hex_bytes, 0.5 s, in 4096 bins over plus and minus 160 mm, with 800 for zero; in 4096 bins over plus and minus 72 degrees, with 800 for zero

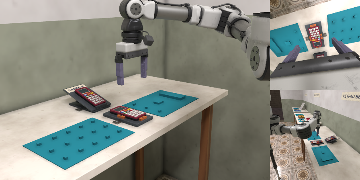R -11 233 923, 0 100 1, -64 0 -77, 110. Base. Camera 386, 0 29 96, 100 1 0

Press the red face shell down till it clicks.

81A80178D800800800012800800800
